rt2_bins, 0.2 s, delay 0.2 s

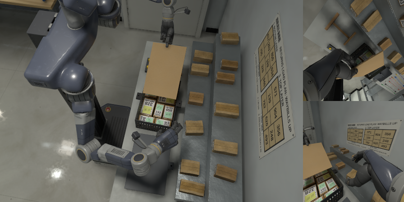R 456 -240 312, 1 71 -70, 80 42 43, 66, tips 15 6 124, 23 87 125, 7 87 125, -10 40 66, -21 39 60. L 382 254 292, -4 -93 -36, -14 -35 93, 0, tips 15 -38 124, 22 -51 125, 6 -52 124, -10 -42 56, -22 -42 51. Base. Camera 448 -649 1312, -8 47 -88, 98 18 0

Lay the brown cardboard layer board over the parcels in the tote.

0 128 128 128 128 128 128 80 128 128 128 128 128 128 128 128 128 128 128 128 128 128 128 125 95 126 126 122 123 255 128 128 128 128 128 128 128 128 128 128 128 128 128 128 128 128 128 128
